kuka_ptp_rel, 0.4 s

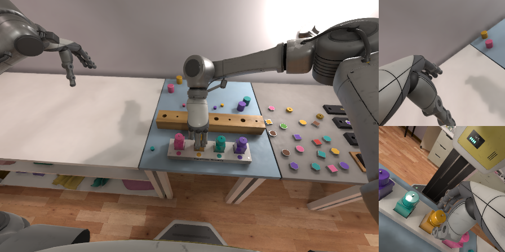R joints 94 33 -99 88 -46 83 58, 450 -7 92, -1 1 -100, -100 -5 0, 44, tips 14 21 134, 26 80 135, 6 81 135, -11 44 71. L joints 34 78 -14 118 68 -82 41, 608 441 234, 0 0 -100, -100 0 0, 104, tips 9 10 133, 25 -112 135, 6 -113 135, -11 -113 131. Torso joints 625. Base. Camera 132 8 539, 64 5 -77, 7 -100 0

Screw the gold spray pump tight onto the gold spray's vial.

R: PTP_REL {A1 5.52, A2 -8.72, A3 -0.24, A4 0.96, A5 -16.52, A6 14.02, A7 -34.09}
R: GRIP(43.4)
L: PTP_REL {A1 -0.12, A2 -0.07, A3 -0.08, A4 0.12, A5 -0.20, A6 0.08, A7 0.10}
SET_torso({t1 1.7})
